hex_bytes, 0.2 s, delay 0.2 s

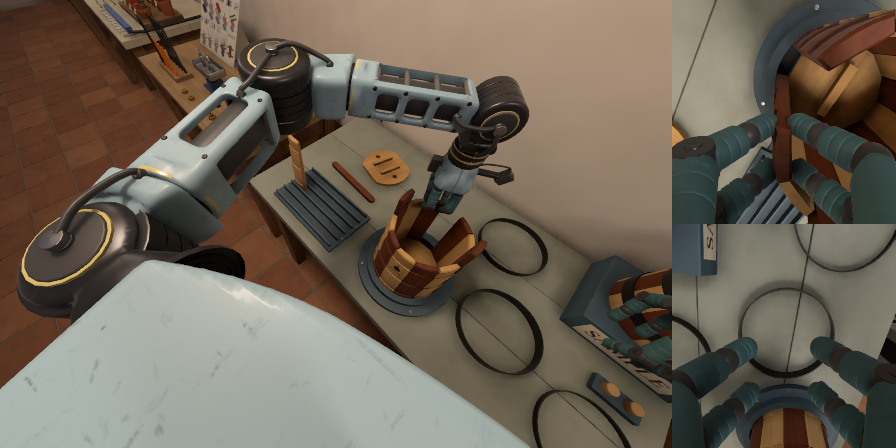R 453 387 25, 0 100 0, -63 0 -77, 35, tips 19 -26 131, 19 26 131, -19 26 131, -19 -26 131. L 223 412 299, 0 100 1, -33 1 -94, 4, tips 19 10 130, 19 -11 131, -19 -10 130, -19 11 130. Base. Head 32 59. Camera 629, 0 86 51, 100 0 0

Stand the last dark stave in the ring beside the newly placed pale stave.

800800800800800800AE2800800800800800800800800800800800800800800800800800800FFF800800800800800800800800800800800800800800800800800
